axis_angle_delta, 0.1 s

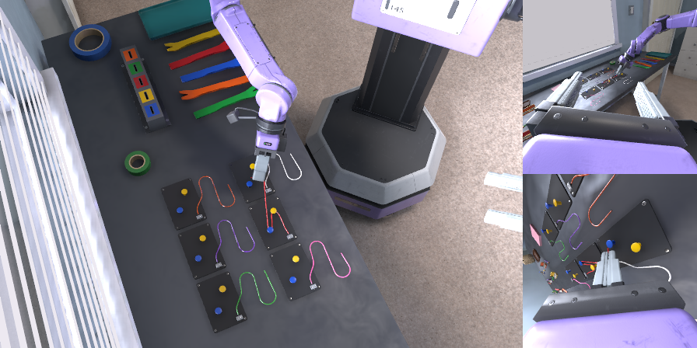R 583 -233 41, 59 4 -80, -76 -30 -58, 0. L 561 244 267, 12 -99 -7, -94 -9 -32, 94. Camera 1125 -2 1233, -41 -17 -90, -38 93 0

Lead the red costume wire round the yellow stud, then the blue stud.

right position: 1.4 -2.5 0.3; rotation: -0.95 -0.15 -0.27 1.9; gripper: 0.0
left position: -0.1 -0.1 0.1; rotation: 0.39 -0.91 0.15 0.1
